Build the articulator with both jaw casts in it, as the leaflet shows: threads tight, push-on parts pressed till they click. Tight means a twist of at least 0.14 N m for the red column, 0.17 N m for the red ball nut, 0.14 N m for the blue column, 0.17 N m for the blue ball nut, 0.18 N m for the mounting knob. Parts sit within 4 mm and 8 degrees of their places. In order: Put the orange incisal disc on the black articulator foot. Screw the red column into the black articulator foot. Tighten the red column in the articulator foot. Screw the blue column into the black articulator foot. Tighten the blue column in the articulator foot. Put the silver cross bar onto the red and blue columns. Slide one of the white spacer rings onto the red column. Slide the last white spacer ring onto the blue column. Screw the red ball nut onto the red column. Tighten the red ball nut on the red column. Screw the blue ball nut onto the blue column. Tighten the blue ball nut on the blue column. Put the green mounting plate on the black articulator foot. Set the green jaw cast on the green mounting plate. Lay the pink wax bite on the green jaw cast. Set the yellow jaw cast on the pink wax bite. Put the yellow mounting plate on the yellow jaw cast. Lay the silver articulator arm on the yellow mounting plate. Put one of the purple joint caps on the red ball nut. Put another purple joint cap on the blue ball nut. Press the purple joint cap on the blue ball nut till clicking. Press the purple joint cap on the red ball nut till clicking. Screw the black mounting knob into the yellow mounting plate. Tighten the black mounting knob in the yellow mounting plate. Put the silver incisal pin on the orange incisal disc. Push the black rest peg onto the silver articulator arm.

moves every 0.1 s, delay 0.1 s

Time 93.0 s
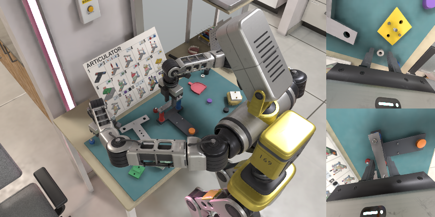C549 R504752479500600500568500427034e570708507 L431776445500600500436500423038e463703383

R506480509500492500504 L500500501500500500462
R511484517500486500500
R516488524500479500500 L500500500
R519492529500474500500
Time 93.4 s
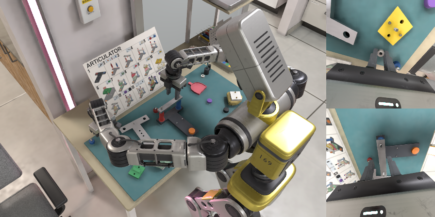C549 R509745486500600500582500443038e575704512 L431776446500600500436500423018e463704383

R521495532500470500500
R525496537500466499500
R528495542500462499500
R529495544500460500500
